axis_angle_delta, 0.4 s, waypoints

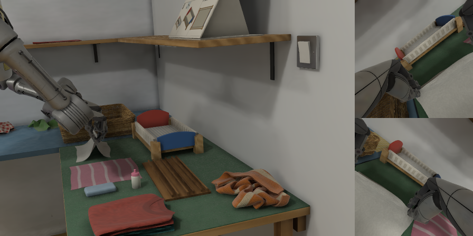R 420 120 86, 4 0 -100, 100 -3 4, 0, tips 16 37 134, 25 50 134, 5 49 134, -11 47 60. L 429 328 86, 4 0 -100, -100 4 -4, 0, tips 17 -39 135, 26 -51 135, 9 -53 136, -11 -47 61. Base. Camera 253 -1503 517, 30 93 -22, 95 -32 -7

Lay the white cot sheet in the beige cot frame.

right position: 10.7 -3.8 11.9; rotation: -0.06 -1.00 0.08 11.0; gripper: 0.0; thumb: 0.1 1.5 -0.4; index: -0.3 -0.7 -0.3; middle: 0.0 -0.6 -0.4; ring: 0.0 -0.1 0.0
left position: 10.2 -3.8 12.0; rotation: -0.02 -0.99 0.11 11.1; thumb: 0.3 -2.2 -0.8; index: -0.2 0.6 -0.3; middle: -0.3 1.0 -0.6; ring: 0.0 0.0 0.0
base: 0.0 0.0 0.0
